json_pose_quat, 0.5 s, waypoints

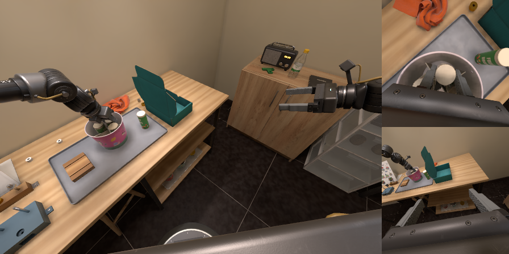R 480 -392 311, 59 67 -44, 72 -69 -8, 110. L 662 325 107, 36 -8 -93, -23 -97 0, 43. Base. Camera 128 -10 618, 65 -8 -75, -13 -99 0
{"right": {"position": [0.480, -0.392, 0.311], "rotation": [0.238, -0.788, -0.316, -0.473], "gripper": 0.110}, "left": {"position": [0.662, 0.325, 0.107], "rotation": [0.021, 0.976, -0.114, 0.186], "gripper": 0.043}, "base": [0.000, 0.000, 0.000]}

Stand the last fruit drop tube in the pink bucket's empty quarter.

{"left": {"position": [0.662, 0.324, 0.105], "gripper": 0.058}}
